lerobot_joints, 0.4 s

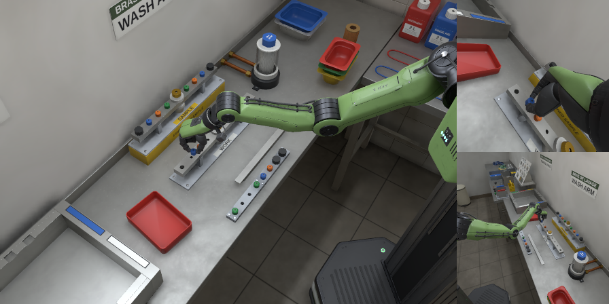R joints 45 11 59 -69 13, 710 -289 114, 0 0 -100, 95 -32 0, 5, tips 15 33 124, 15 62 125, 7 45 62, -10 43 56. Torso joints 776. Base. Camera 736 567 1183, -10 -61 -79, -99 14 1
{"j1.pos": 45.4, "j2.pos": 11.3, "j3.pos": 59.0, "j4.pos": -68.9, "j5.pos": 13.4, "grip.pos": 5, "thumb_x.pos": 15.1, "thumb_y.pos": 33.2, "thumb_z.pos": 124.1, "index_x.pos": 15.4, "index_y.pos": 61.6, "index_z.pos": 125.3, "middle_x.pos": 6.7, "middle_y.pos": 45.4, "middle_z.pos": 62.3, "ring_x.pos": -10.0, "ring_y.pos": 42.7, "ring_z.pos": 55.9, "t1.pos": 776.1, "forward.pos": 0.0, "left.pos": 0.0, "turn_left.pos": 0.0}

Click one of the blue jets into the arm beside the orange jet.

{"j1.pos": 46.9, "j2.pos": 11.9, "j3.pos": 53.4, "j4.pos": -64.4, "j5.pos": 13.5, "grip.pos": 0, "thumb_x.pos": 16.1, "thumb_y.pos": 47.5, "thumb_z.pos": 119.3, "index_x.pos": 17.3, "index_y.pos": 47.5, "index_z.pos": 120.4, "middle_x.pos": 6.7, "middle_y.pos": 44.9, "middle_z.pos": 63.1, "ring_x.pos": -10.0, "ring_y.pos": 42.0, "ring_z.pos": 56.5, "t1.pos": 776.1, "forward.pos": -0.2, "left.pos": 0.0, "turn_left.pos": 0.0}
